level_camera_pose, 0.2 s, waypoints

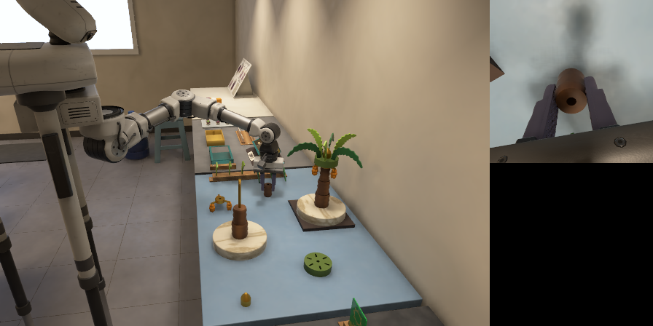R 93 637 1171, 1 100 0, -99 1 14, 29. Base. Camera 674, 0 41 91, 100 0 0
R523659543501600500401501514029 B500500500

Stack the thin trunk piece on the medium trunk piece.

R523656543501600500401501514000
